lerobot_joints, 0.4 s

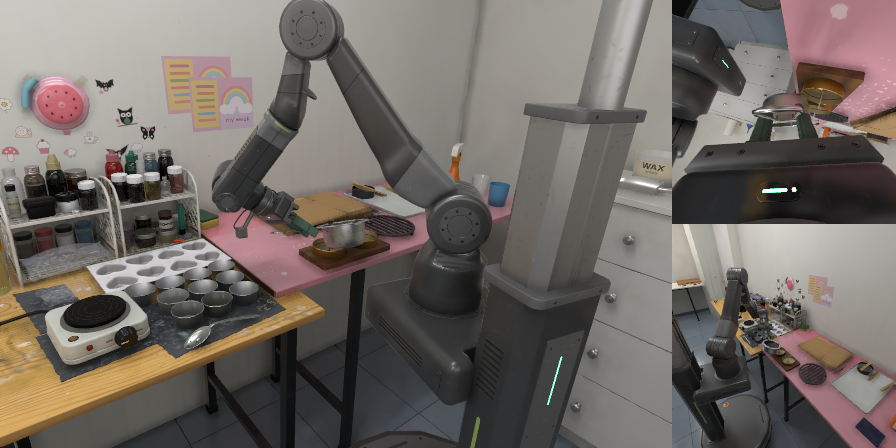R joints -56 49 95 -20 87 -41, 355 188 896, -13 -79 -60, 93 12 -35, 31. Torso joints 440. Base. Camera -545 560 1292, 84 -41 -36, -42 -90 5
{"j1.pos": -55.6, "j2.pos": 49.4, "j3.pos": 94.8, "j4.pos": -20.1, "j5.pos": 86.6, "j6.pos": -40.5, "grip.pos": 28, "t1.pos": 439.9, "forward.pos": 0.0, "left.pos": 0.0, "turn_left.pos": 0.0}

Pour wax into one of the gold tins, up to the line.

{"j1.pos": -54.0, "j2.pos": 51.7, "j3.pos": 91.1, "j4.pos": -17.9, "j5.pos": 91.9, "j6.pos": -48.2, "grip.pos": 0, "t1.pos": 440.0, "forward.pos": 0.0, "left.pos": 0.0, "turn_left.pos": 0.0}
